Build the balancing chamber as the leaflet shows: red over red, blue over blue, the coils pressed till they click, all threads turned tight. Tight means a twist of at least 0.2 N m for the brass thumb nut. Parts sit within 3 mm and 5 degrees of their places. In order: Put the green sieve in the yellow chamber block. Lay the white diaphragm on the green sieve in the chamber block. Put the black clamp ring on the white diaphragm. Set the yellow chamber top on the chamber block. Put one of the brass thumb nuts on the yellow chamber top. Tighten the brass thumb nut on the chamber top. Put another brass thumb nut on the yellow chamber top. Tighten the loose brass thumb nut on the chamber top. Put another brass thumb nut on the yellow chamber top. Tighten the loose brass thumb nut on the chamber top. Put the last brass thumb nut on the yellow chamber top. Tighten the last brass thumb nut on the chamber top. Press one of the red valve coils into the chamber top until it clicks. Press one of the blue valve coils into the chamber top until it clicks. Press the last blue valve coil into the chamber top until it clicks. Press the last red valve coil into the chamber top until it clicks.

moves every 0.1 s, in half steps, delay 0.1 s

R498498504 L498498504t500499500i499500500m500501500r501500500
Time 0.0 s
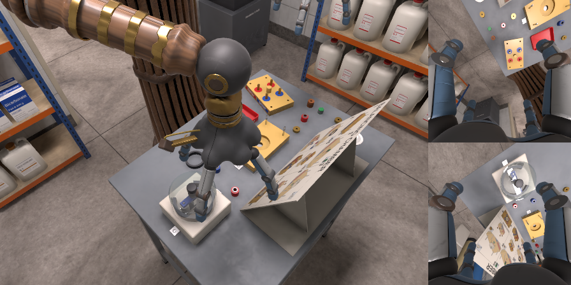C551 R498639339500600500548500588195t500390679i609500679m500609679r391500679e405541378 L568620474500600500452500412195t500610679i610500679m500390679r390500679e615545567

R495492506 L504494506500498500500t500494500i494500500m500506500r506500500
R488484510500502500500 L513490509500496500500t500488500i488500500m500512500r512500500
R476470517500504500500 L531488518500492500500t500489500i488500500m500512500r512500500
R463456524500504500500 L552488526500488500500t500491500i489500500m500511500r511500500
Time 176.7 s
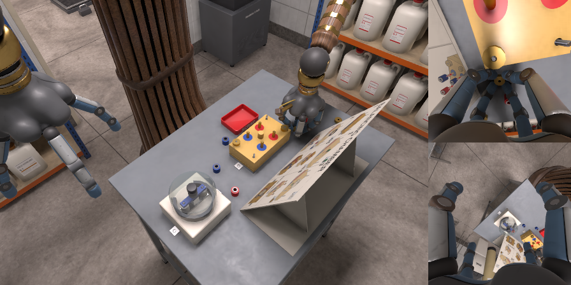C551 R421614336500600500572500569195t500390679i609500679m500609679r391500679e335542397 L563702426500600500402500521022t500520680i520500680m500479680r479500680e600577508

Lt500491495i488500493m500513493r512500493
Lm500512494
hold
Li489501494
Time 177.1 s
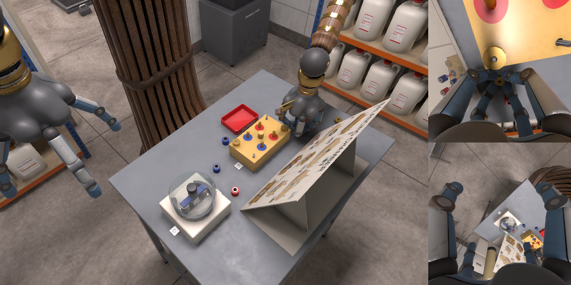C551 R421614336500600500572500569195t500390679i609500679m500609679r391500679e335542397 L563702426500600501402500521019t500519679i519499678m500480679r480500679e600578508

hold
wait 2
L499490504
L499478504500498500500
L499456502500486500500
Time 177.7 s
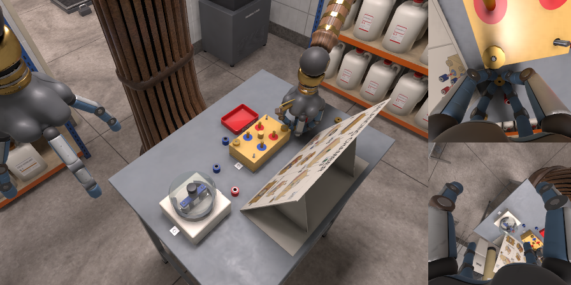C551 R421614336500600500572500569195t500390679i609500679m500609679r391500679e335542397 L563701426500600500402500521019t500519678i519499678m500480679r480500678e600577508

L495434503500470500500
L480408505500454500500
L463396506500442500500
L431418508500438500500
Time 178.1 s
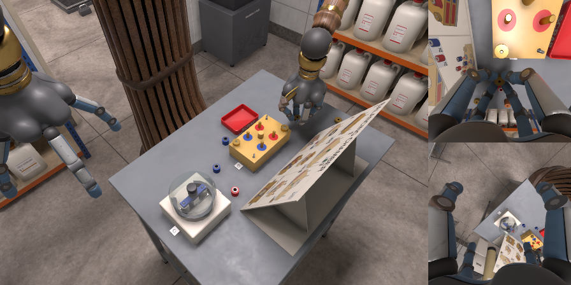C551 R421614336500600500572500569195t500390679i609500679m500609679r391500679e335542397 L560684426500600500400500494019t500519678i519499678m500480679r480500678e601568510

L406450509501438502500
L404480509501446502500
L419500509500456500500
L446510508500470500500
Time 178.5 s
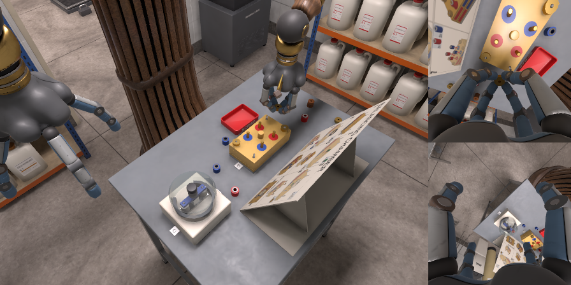C551 R420614336500600500572500569195t500390679i609500679m500609679r391500679e335542397 L541675428500600500412500452019t500519678i519499678m500480679r480500678e598560505

L469512506499482502500
L486508506499490502500
hold
hold
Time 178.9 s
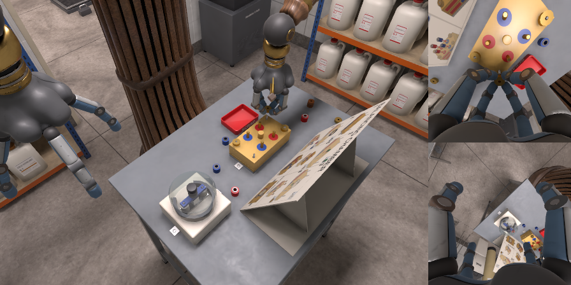C551 R421614336500600500572500569195t500390679i609500679m500609679r391500679e336542397 L535678429499600500420500441019t500519678i519499678m500480679r480500678e596561501

hold
hold
hold
hold
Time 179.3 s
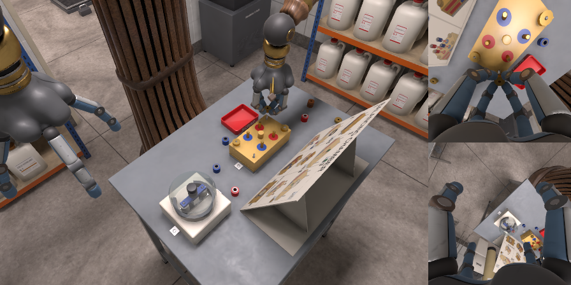C551 R421614336500600500572500569195t500390679i609500679m500609679r391500679e335542397 L535677428499600500419499441019t500519678i519499678m500480679r480500678e596561501

hold
hold
L499498502
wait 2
Li490501495m501512493
L499502502502500499500
L499508502503500497500
L500510500
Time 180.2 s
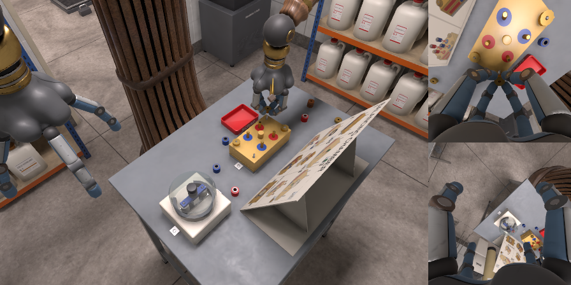C551 R421614336500600500572500569195t500390679i609500679m500609679r391500679e335542397 L535678428500600501419501441019t500519679i519500678m500480678r480500678e595561500

L501508502
L501508504
L501510504
L499510502
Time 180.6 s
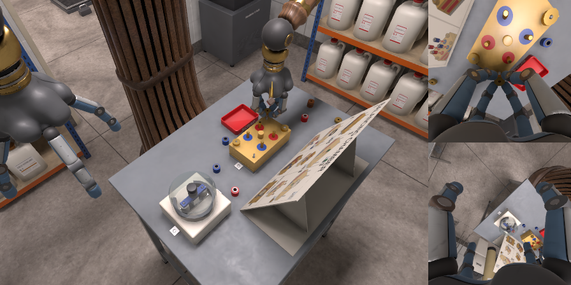C551 R421614336500600500572500569195t500390679i609500679m500609679r391500679e335542397 L535681428501600502419501441019t500519679i519500679m500480678r480500678e595563499

L499510502
L499508502
L499508502
L499510504
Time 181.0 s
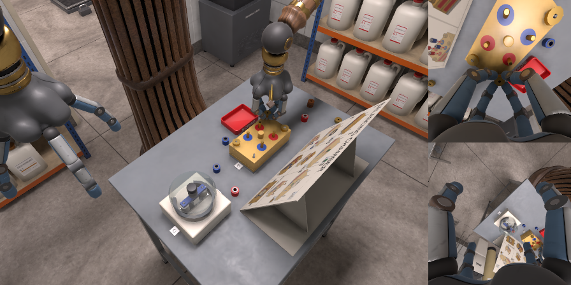C551 R421614336500600500572500569195t500390679i609500679m500609679r391500679e335542397 L535683428501600502419501441019t500519679i519500679m500480678r480500678e595564498

L499510504
L499508502
L499508502500504500500
L499506504500538500500
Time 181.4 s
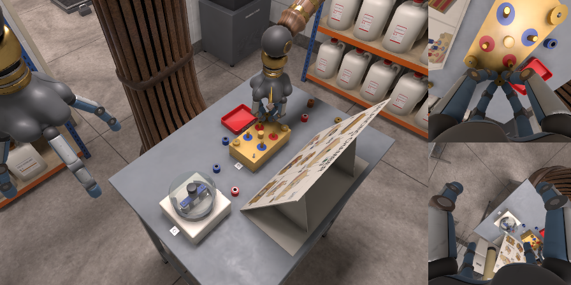C551 R421614336500600500572500569195t500390679i609500679m500609679r391500679e335542397 L535685428501600502419501441019t500519679i519500679m500480678r480500678e594566498

L499500504500576500500
L499498504500592500500
L499500504500594500500
L499500504500586500500
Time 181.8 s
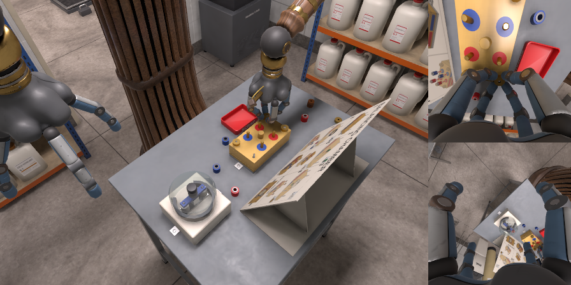C551 R421614336500600500572500569195t500390679i609500679m500609679r391500679e335542397 L535686428501600501400501494019t500519678i519499678m500480678r480500678e594565497

L501498504500552500500
hold
hold
Lt500495498i493501497m500508496r507500497
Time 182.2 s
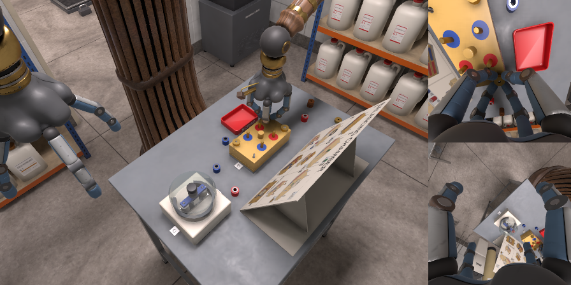C551 R421614336500600500572500569195t500390679i609500679m500609679r391500679e335542397 L535686428502600501403501526019t500519678i519499679m500480678r480500678e594564497

Lt500498499i497501498m500504498r503500498
Lt500500499i500500499m501500500r500500499
Lt500501500i501500500m500499500r499500500
L499500502t500501500i501500500m500498500r499500500
Lt500502500i502500500m500498500r498500500
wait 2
Lt500501500i501500500
L499492504t500501500i501500500
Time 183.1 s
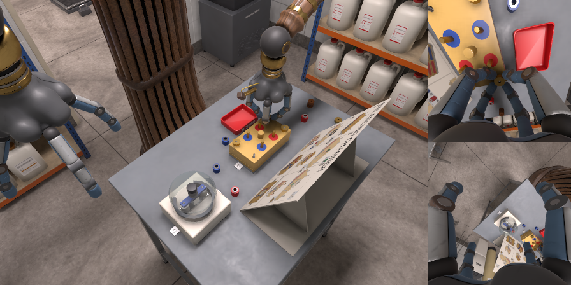C551 R421614336500600500572500569195t500390679i609500679m500609679r391500679e336542397 L535686428502600501403501525026t500522679i522499679m500477679r477500678e594564497

L501484504499500502500t500501500
L501480502t500501500r499500500
L501480502498500501500
L501484502
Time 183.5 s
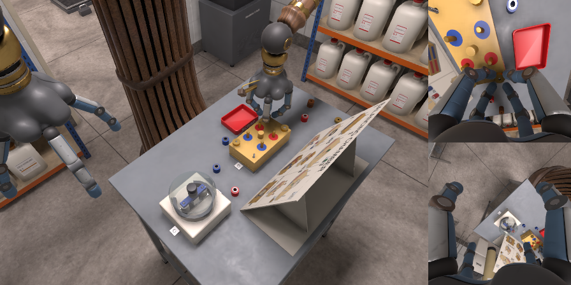C551 R421614336500600500572500569195t500390679i609500679m500609679r391500679e335542397 L535683428501600501403501525027t500523679i523499679m500477679r477500678e594563498

hold
hold
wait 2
L499498504499460502500t500497500i497501500m500503500r502500500
L499498504499420502500t500496500i496501500m500505500r504500500
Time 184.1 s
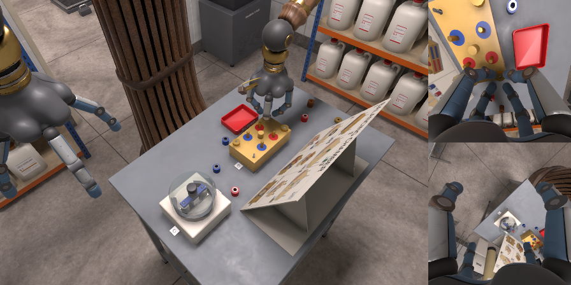C551 R421614336500600500572500569195t500390679i609500679m500609679r391500679e336542397 L536682428501600500403501525027t500523679i523499679m500477679r476500678e595562499

L499498502500406500500t500496500i495500500
L499498502500406500500t500496500i495500500m500505500r504500500
L499498502500406500500t500496500r504500500
L501498504500406500500t500496498i494500497m500506497r506500497
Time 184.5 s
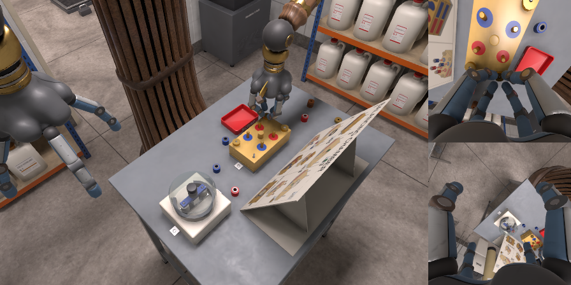C551 R421614336500600500572500569195t500390679i609500679m500609679r391500679e335542397 L535681428500600500405500468019t500519679i519500679m500481679r480500679e595563500

L501500504500406500500t500499500i499500500m500501500r501500500
L501500504500406500500t500498499i496500498m500505498r504500498
L499498502500406500500t500492496i488500493m500512493r511500494e497500495
L499498502500406500500t500486492i480500487m500520487r520500488
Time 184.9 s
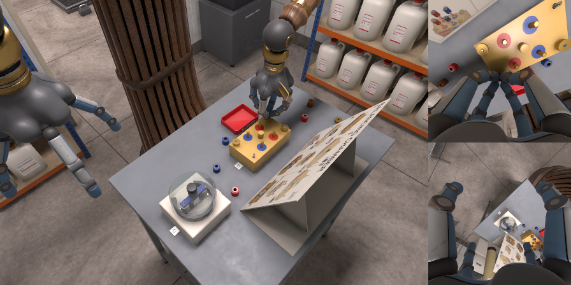C551 R421614336500600500572500569195t500390679i609500679m500609679r391500679e335542397 L536682428500600500451500413011t500516678i515500678m500485678r484500678e596564500

L499498502501406498500t500503502i503500502m500497502r496500502
L499498504501406498500t500503502i502500502m500498502r497500502
L499498504500406500500t500502501i501500501m500499501
L501500504500406500500t500502501i503500502m500496502r498500502
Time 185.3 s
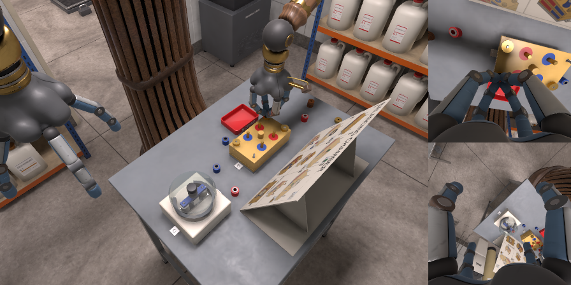C551 R421614336500600500572500569195t500390679i609500679m500609679r391500679e335542397 L536681428500600500530500405007t500514678i513500677m500488677r486500677e595564500

L501500502500406500500
L499498502498406499500
L499498502500406500500
L499498504500408500500
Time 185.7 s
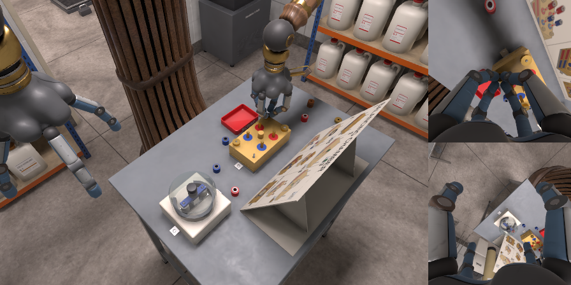C551 R421614336500600500572500569195t500390679i609500679m500609679r391500679e335542397 L536681428500600500586500449012t500516679i515500679m500484679r484500679e596566501

L499498504500408500500
L499504502500406500500
L499512502500406500500
L499512502500424500500
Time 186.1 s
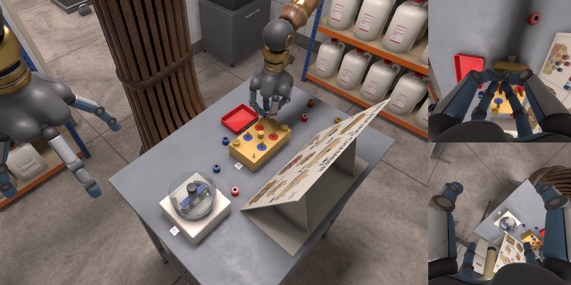C551 R421614336500600500572500569195t500390679i609500679m500609679r391500679e335542397 L536682428500600500598500519012t500516679i516500679m500484679r484500679e597568502

L499504502500462500500
hold
Li501498500
hold
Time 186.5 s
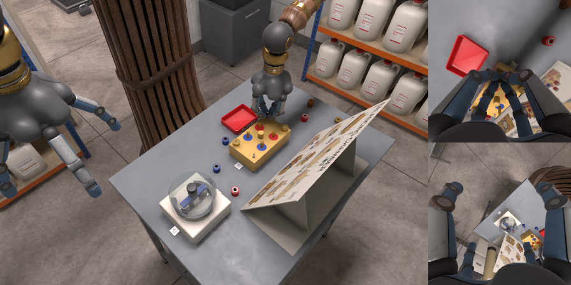C551 R421614336500600500572500569195t500390679i609500679m500609679r391500679e336542397 L536683428500600500585500552012t500516679i516502679m500484679r484500679e597570502

L501504504500518500500
L501508504500556500500i501498500
L501510504498584499500i501498501
L501510502498594499500
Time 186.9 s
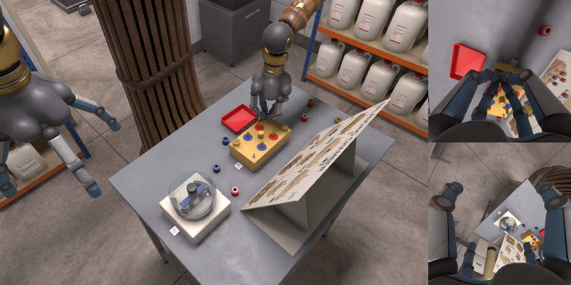C551 R420614336500600500572500569195t500390679i609500679m500609679r391500679e336542397 L535683428500600500594500535012t500516679i516500678m499484679r484501679e597570501

L501510502500596500500m501499500r500498500
L501510502501596498500i502499501
L499510502501594498500i502499502r500498501
L499510504500594500500
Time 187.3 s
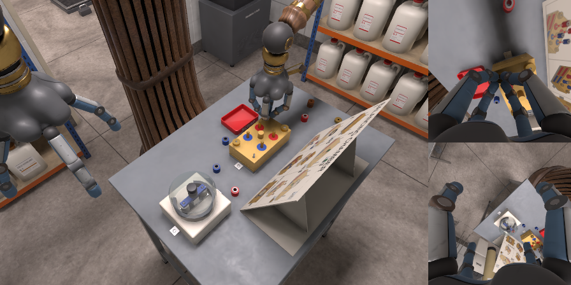C551 R421614336500600500572500569195t500390679i609500679m500609679r391500679e336542396 L536683428500600500590500457013t500516679i516499678m499484678r484501678e596568501

L501510504500594500500
L501512504500596500500i502500502m501500501
L501512504499596502500m502500501
L501512504499594502500t500501501
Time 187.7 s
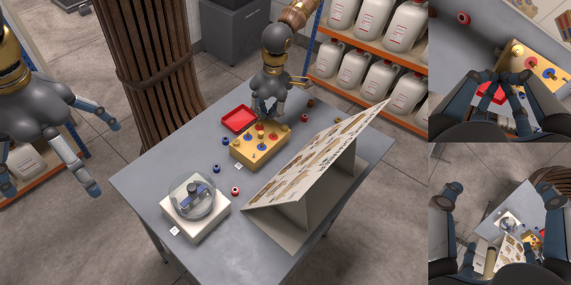C551 R420614336500600500572500569195t500390679i609500679m500609679r391500679e336542396 L536683428500600501540500408013t500516679i516499678m499483679r484500679e595566499

L501512504498594499500i503501502
L501512504498594499500
L501512504500594500500
L501512504500596500500r499498500
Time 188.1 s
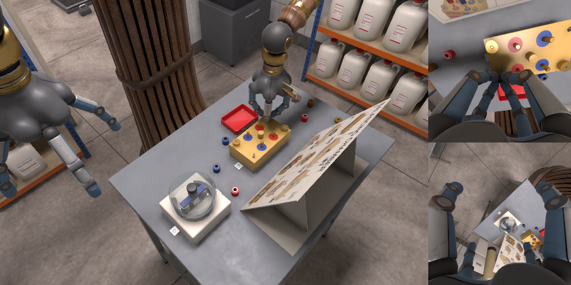C551 R420614336500600500572500569195t500390679i609500679m500609679r391500679e336542396 L535683428500600500470500405014t500517679i515499678m499484679r484500679e595564499

L501512504500596500500i504501502m503500500
L501512504500594500500t500499500
L501512502501594502500
L501510502501596502500
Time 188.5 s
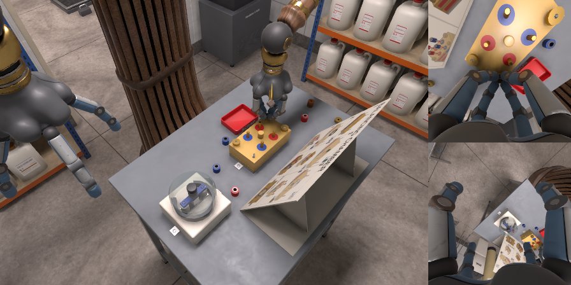C551 R420614336500600500572500569195t500390679i609500679m500609679r391500679e336542396 L535683428501600500420500440013t500517679i515500678m500484679r484500679e594563498

L501510504500596500500t500500499m503500501
L501512504500594500500i505501503
L501510502500594500500
L499510502500594500500m503499501
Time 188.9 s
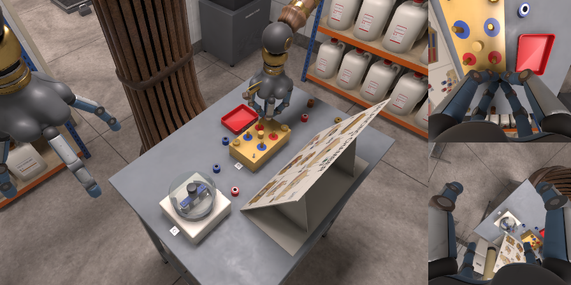C551 R420614336500600500572500569195t500390679i609500679m500609679r391500679e336542396 L536683428500600500401500516013t500517679i515501678m500484679r483500679e594562498

L499512504500594500500t500499499
L499510504500596500500m503498501r500499500
L501510504502596501500t500498500
L501512504502594501500i506499504
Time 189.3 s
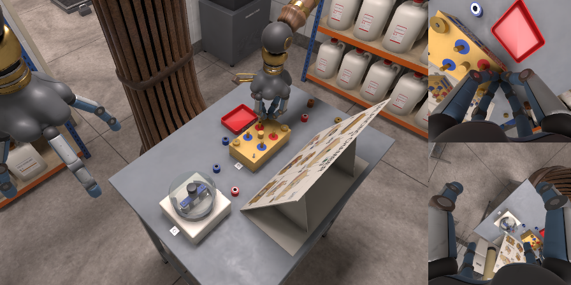C551 R421614336500600500572500569195t500390679i609500679m500609679r391500679e336542396 L536683428500600499430501571013t500517678i515501678m500485679r483500679e594561498

L501512504500594500500m503498501r501499500
L501510504500594500500
L501510502502594501500
L501506502501596498500
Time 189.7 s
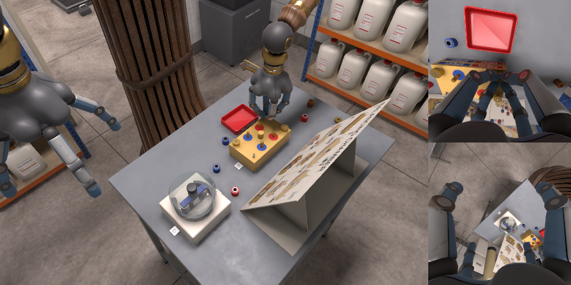C551 R420614336500600500572500569195t500390679i609500679m500609679r391500679e336542397 L535683428500600500502500600013t500516679i515500679m501483679r483500679e594560498

L501504504501592498500i507500503m501499500
L501504504500558500500i507500503m499499500
L501504504500522500500m498500500
Lt500501500
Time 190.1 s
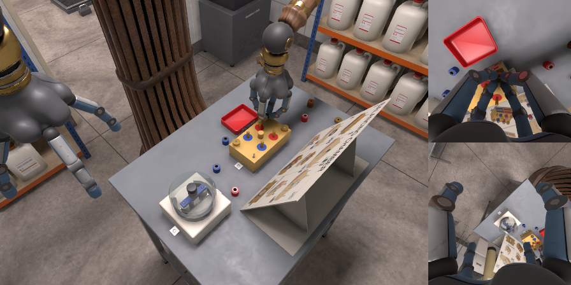C551 R421614335500600500572500569195t500390679i609500679m500609679r391500679e336542397 L536683428500600500552500586013t500515679i520500681m502483679r484499679e593559497

Li497500499m498501500
L499502502500496500500i495500497m498501499r501500500
L499496502500466500500
L499490504500430500500i497500498m498501499
